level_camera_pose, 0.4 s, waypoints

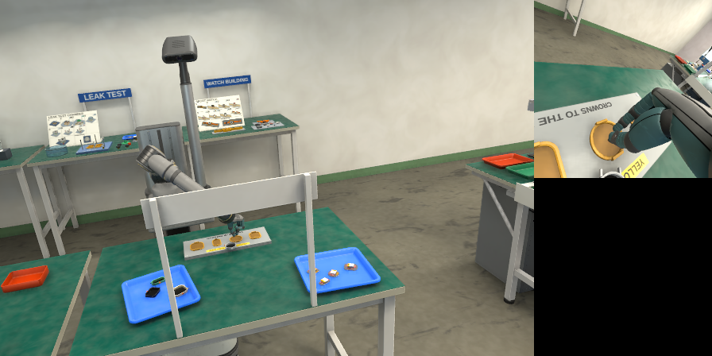R -188 736 1409, -11 98 16, 72 -3 69, 0, tips 13 31 104, 14 45 106, 5 37 62. Base. Camera 777, -3 34 94, 100 9 0
R453684602489598516572497569000t500500500i500500500m500500500 B500500500

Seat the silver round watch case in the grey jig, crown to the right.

R452683600489598516575497566025t500480500i499522500
